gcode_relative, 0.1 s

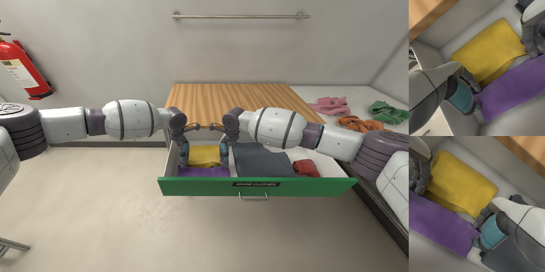R 697 -105 63, -65 0 -76, 76 1 -65, 25, tips 22 35 153, 30 81 155, 6 80 155. L 696 106 65, -66 0 -75, -75 0 66, 25, tips 21 -36 153, 30 -81 154, 6 -81 155. Base. Head 0 42. Camera 236 0 672, 74 0 -67, 0 -100 0

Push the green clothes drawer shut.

T1 G91 G1 X4.5 Y0.3 Z3.0 A0.0 B-1.0 C0.0 S24.8
T2 G91 G1 X3.7 Y-0.3 Z2.7 A0.0 B-1.0 C0.0 S24.9
